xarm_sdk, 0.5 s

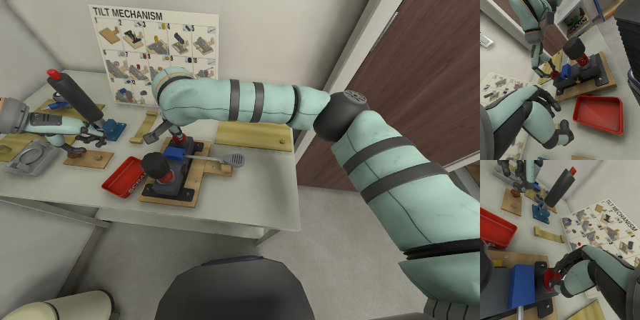R 531 127 88, 0 0 -100, 84 54 0, 8, tips 13 30 103, 19 51 105, 5 51 104. L 480 319 110, 0 0 -100, -39 92 0, 10, tips 14 -23 90, 15 -56 91, 5 -36 62. Base. Head -6 42. Camera 213 -7 440, 53 -8 -85, -10 -99 3
right.set_servo_cartesian([530.8, 126.9, 87.5, 180.0, -0.2, 122.7])
right.set_gripper_position(89)
right.move_thumb(12.7, 29.6, 103.4)
right.move_index(19.5, 50.6, 104.7)
right.move_middle(4.6, 50.6, 104.5)
left.set_servo_cartesian([480.0, 318.8, 110.1, 179.8, 0.2, -157.1])
left.set_gripper_position(108)
left.move_thumb(14.4, -23.1, 90.4)
left.move_index(14.7, -55.8, 91.3)
left.move_middle(5.2, -36.1, 62.2)
base.move(0.0, 0.0, 0.0)
head.move(-6.1, 42.0)

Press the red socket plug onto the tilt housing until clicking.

right.set_servo_cartesian([514.6, 92.4, 122.8, 180.3, -0.1, 133.7])
right.set_gripper_position(198)
right.move_thumb(12.8, 23.5, 103.6)
right.move_index(19.7, 57.1, 105.3)
right.move_middle(4.6, 56.8, 104.7)
left.set_servo_cartesian([480.5, 318.5, 111.0, 179.8, 0.2, -157.1])
left.set_gripper_position(110)
left.move_thumb(14.5, -22.4, 90.4)
left.move_middle(5.2, -36.2, 62.4)
base.move(0.0, -0.1, 0.0)
head.move(-6.0, 42.0)
